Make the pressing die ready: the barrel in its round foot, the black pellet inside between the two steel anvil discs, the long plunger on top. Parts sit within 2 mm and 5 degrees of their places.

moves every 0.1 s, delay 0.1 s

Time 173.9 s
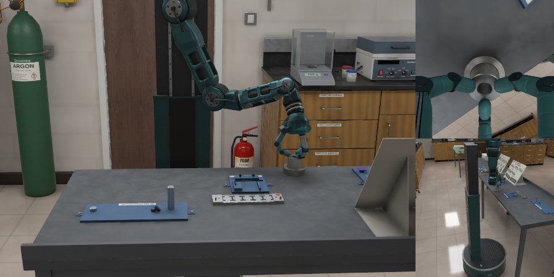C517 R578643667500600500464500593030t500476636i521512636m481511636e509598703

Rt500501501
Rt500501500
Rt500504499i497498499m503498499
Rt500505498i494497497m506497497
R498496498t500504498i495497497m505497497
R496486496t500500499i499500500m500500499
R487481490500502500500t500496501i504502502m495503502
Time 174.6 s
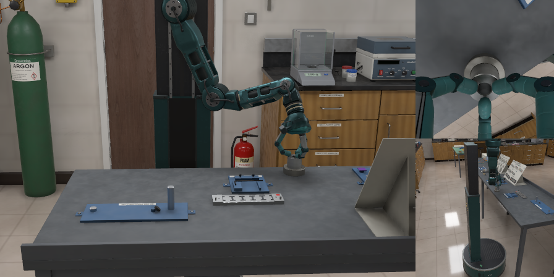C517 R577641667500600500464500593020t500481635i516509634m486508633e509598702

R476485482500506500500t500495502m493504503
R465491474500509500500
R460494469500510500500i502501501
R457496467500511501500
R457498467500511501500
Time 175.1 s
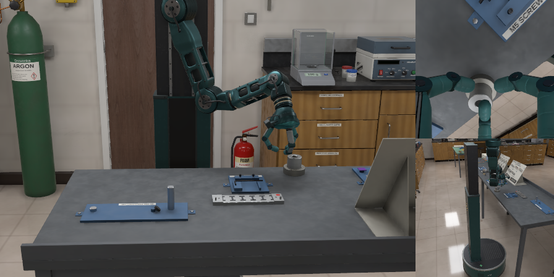C517 R563635657501600500475500597031t500476636i520512636m479512636e502600700

R457498468500511501500
R457499468500511501500
R458498467500511500500
R457498467499511500500
R457498468499511501500
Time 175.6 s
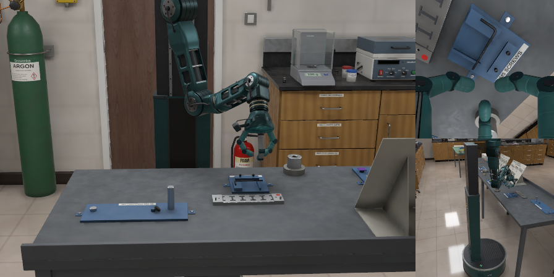C517 R538634638501600501497499600032t500476636i521512637m479512636e492602697

R457499467500511501500
R457498467500511501500
R457498467499511500500
R458498467499510500500
R457498468500511501500
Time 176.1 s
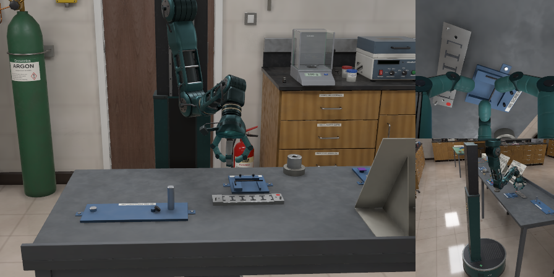C517 R515633620501600500518500598032t500476636i521512637m479512636e488601690

R457498468500511501500
R457499468499511501500
R457498467499511501500
R458498468499511500500
R458498467499511500500
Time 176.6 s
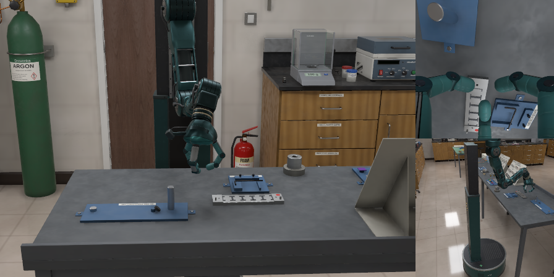C517 R494633605500600501535499594032t500476636i521512637m479512636e484598681

R457499468500511501500
R458500468500511501500
R461503470499511501500
R469508476499510500500
R478514484499510500500
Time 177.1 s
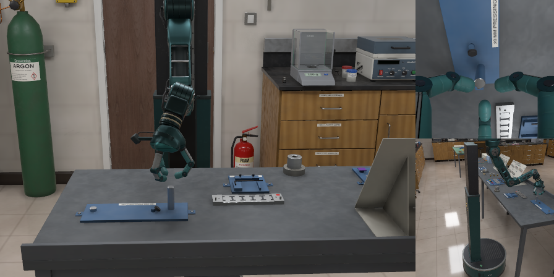C517 R470633587500600500555499583032t500476636i521512637m479512636e477590665

R488516491499511501500
R496514496499511501500
R500509499499509500500
R501505500
hold
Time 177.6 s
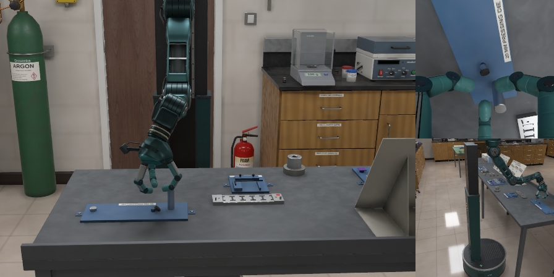C517 R465640583500600500568500573032t500476636i521512637m479512636e476588662

hold
hold
R499507499
R499514498
R499521498
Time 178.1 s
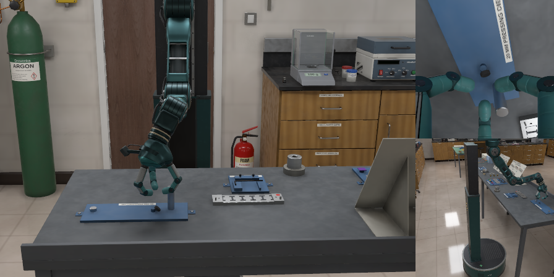C517 R465643583500600500569500572032t500476636i521512637m479512636e476588662

R499526498
R500525500
R500520500500500500500
R500514500
R500508500
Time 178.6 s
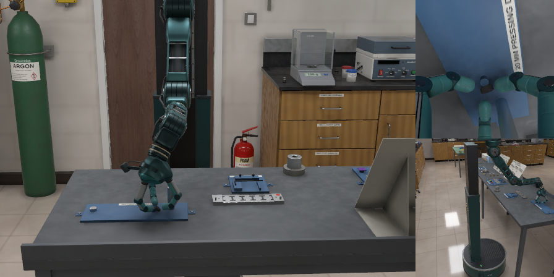C517 R465654583500600500569500572032t500476636i521512637m479512636e476587661

R500504500
hold
hold
hold
Rt500506500i496497500m504498500
hold
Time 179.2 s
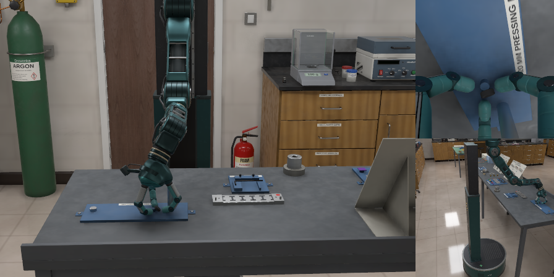C517 R465655583500600500569500572032t500476636i521512637m479512636e476587661

R501500500m504498500
Rt500500499i498499499m502499499
Rt500502498i496498497m504498497
Rt500499500i499499500m501500500
Rt500501500i497498499m503498499
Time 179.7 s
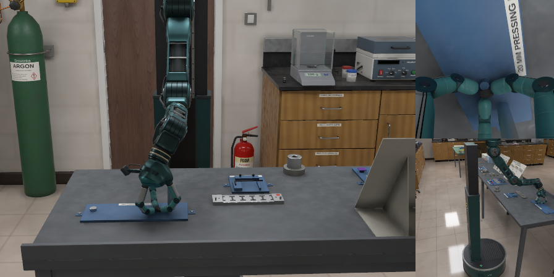C517 R465656583500600500569500572019t500482635i515509635m484509635e476587661

R501499500t500503499i495497498m505497498
R503499499t500500501i499500500m500500501
R505500499i503502502m498501502
R506500498
R506500499
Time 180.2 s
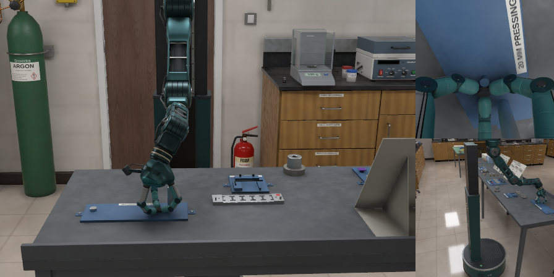C517 R466655582500600500569500572019t500482636i515509636m485509636e477587660

R505499499
hold
hold
R498499500
hold
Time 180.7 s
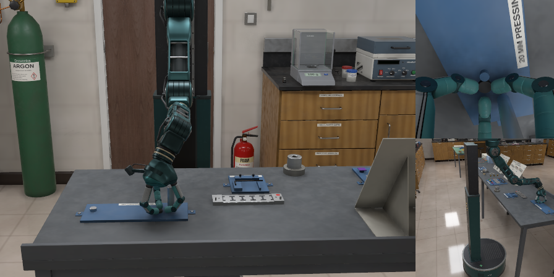C517 R468655582500600500569500572021t500481636i516509637m484509637e478587660

hold
hold
Rt500505500i495497500m504497500
hold
Rt500505500m505497500
Rt500500499i500500499m505497500
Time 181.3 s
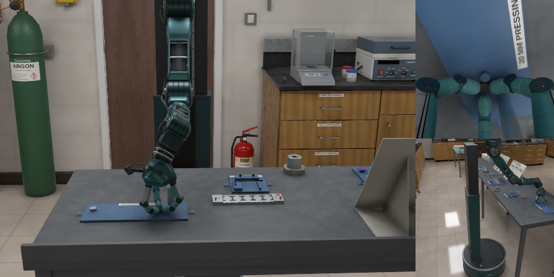C517 R467655582500600500569500572015t500484637i514508638m487507637e477587660

Rm505497500
Rt500502499i497498498m501499499
Rt500505498i494496497m503498497
Rt500506497i492495496m504498495
hold
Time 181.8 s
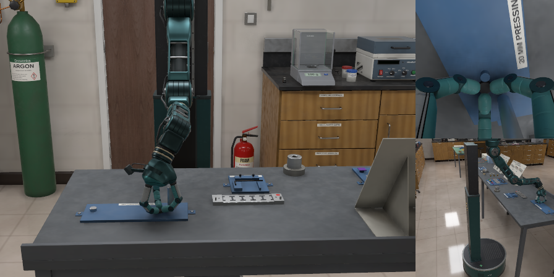C517 R467655582500600500569500572014t500484637i515508637m490506637e477587660

Rt500506496i492495495m505497495
Rt500507496i491494494m506497495
hold
Ri491494494
R500496500i491494494
R500487500i491494494
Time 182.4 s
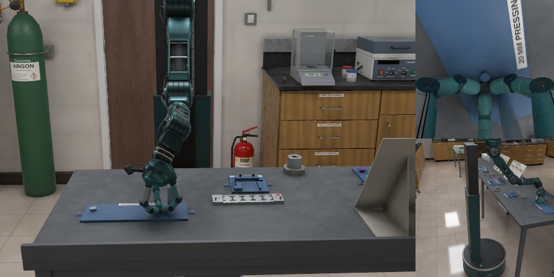C517 R467655582500600500569500572014t500484637i515508637m490506636e477587660

R500476500500498500500
R500466500500495500500
R502459502500493500500
R506454505500491500500
R516463513501490500500
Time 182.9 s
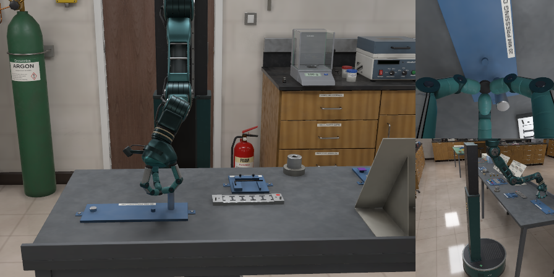C517 R469636583500600499562500579014t500484638i515508637m490506636e477588662

R530482524501490500500
R540496531501490500500
R544501534501490500500
R543502534500490500500
R543502534500489500500i491493494
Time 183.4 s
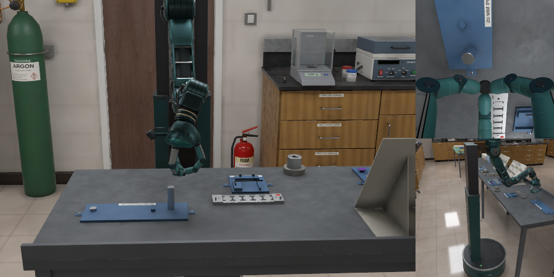C517 R486631596500600500548500588014t500484638i515508637m490506636e482594672

R542502534501489500500i491493494
R542502534501490500500i491493494
R543502533501490499500i491493494
R543501533501490499500i491493494
R543501534500490499500i491493494
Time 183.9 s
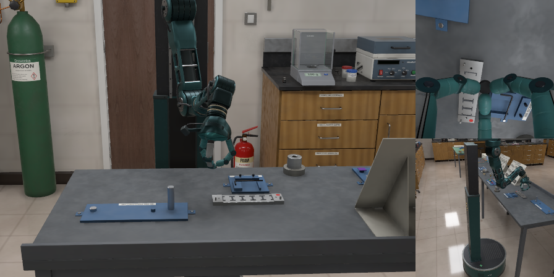C517 R509632614500600500530500596013t500484638i515508638m490506636e488599685

R542501534500490500500t500507495i491493493
R542501533501490500500i492493493
R542501533501490499500i492493493
R543502533501490499500i492493493m506497496
R543502534501489500500i492493493
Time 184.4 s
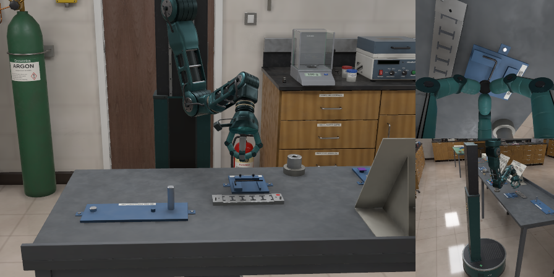C517 R534633634500600500510500600013t500484638i515508638m489506636e494601695

R543501533500489500500i492493493
R542501533500490499500i492493493
R543501534501490499500i492493493
R542501534501490500500i492493493
R542501533501490499500i492493493
